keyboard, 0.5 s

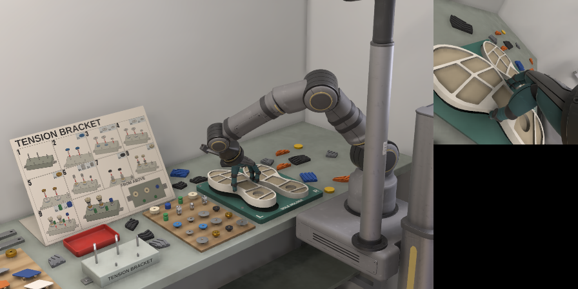R 52 794 1660, -3 100 4, 78 0 63, 56, tips 14 6 105, 18 77 106, 3 74 105. Base. Camera 844, -1 37 93, 100 4 0

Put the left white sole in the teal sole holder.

> d4 f9 q1 x15
